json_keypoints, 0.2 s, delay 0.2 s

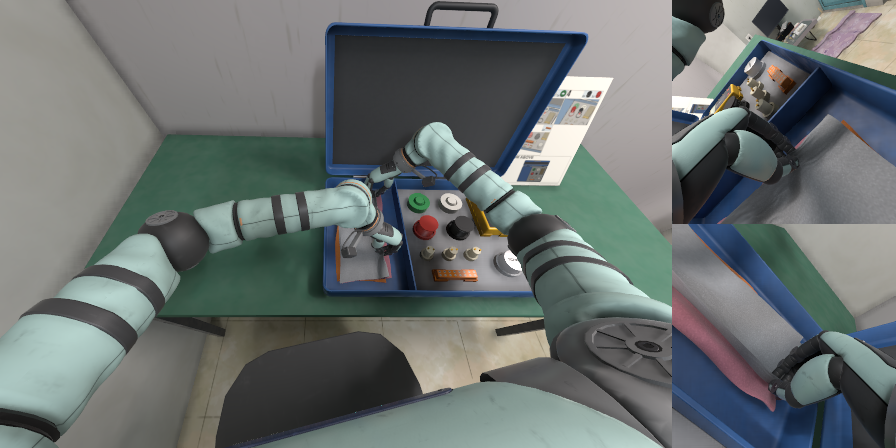R 542 -232 815, 0 0 -100, 20 98 0, 0, tips 14 35 103, 17 47 104, 4 46 103. L 361 -195 815, 0 0 -100, 20 98 0, 0, tips 13 -35 102, 17 -46 104, 3 -45 104. Base. Head -12 49. Camera 150 -18 1324, 52 -13 -85, -20 -98 3
{"right": {"points": [542.2, -232.4, 935.4, 540.3, -242.0, 815.3, 544.3, -222.4, 815.4], "thumb": [13.7, 35.1, 102.6], "index": [17.4, 47.3, 104.1], "middle": [3.9, 46.2, 103.5]}, "left": {"points": [361.0, -195.0, 935.3, 362.8, -185.0, 815.3, 358.8, -204.6, 815.3], "thumb": [13.3, -35.1, 102.4], "index": [17.0, -46.4, 104.1], "middle": [3.3, -44.9, 104.0]}, "base": [0.0, 0.0, 0.000], "head": [-0.202, 0.851]}

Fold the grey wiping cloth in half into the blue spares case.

{"right": {"points": [541.5, -237.6, 930.9, 539.6, -247.3, 810.9, 543.6, -227.7, 810.9], "thumb": [14.7, 44.9, 98.7], "index": [16.7, 39.5, 100.9], "middle": [3.9, 44.3, 102.6]}, "left": {"points": [359.7, -200.1, 931.2, 361.5, -190.1, 811.2, 357.6, -209.7, 811.2], "thumb": [14.7, -44.4, 98.4], "index": [16.8, -38.6, 101.0], "middle": [3.7, -42.2, 103.2]}, "base": [-0.1, -0.2, 0.000]}
